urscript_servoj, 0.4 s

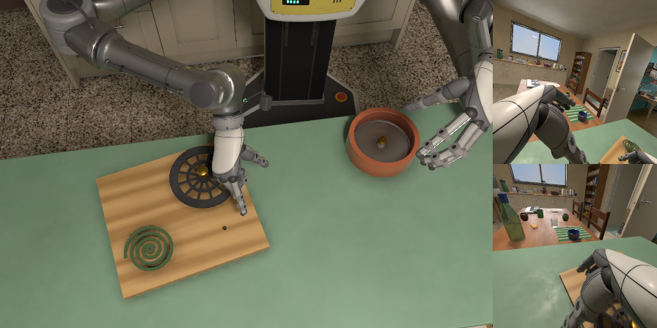R joints 78 70 -70 117 -123 66 -69, 620 -165 101, 19 45 -87, 89 -46 -4, 73, tips 9 -10 133, 16 111 135, 7 47 80, -11 43 71. L joints 54 30 0 124 57 -91 69, 636 112 344, 12 -78 -61, -97 2 -23, 104, tips 9 10 133, 25 -112 135, 6 -113 135, -11 -113 131. Torso joints 599. Camera 1055 -161 1025, -47 -2 -88, 2 100 -3
servoj([1.3662, 1.2226, -1.2167, 2.0394, -2.1500, 1.1435, -1.2077]) # right
rq_move(77) # right
set_thumb([0.009, -0.010, 0.133]) # right
set_index([0.016, 0.111, 0.135]) # right
set_middle([0.007, 0.047, 0.080]) # right
set_ring([-0.011, 0.043, 0.071]) # right
servoj([0.9462, 0.5150, -0.0006, 2.1578, 0.9869, -1.5938, 1.2123]) # left
rq_move(0) # left
set_thumb([0.009, 0.010, 0.133]) # left
set_index([0.025, -0.112, 0.135]) # left
set_middle([0.006, -0.113, 0.135]) # left
set_ring([-0.011, -0.113, 0.131]) # left
set_torso([0.599])

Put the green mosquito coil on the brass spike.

servoj([1.3289, 1.3191, -1.2207, 1.8893, -2.1118, 1.1181, -1.2881]) # right
set_index([0.016, 0.113, 0.135]) # right
set_ring([-0.011, 0.043, 0.070]) # right
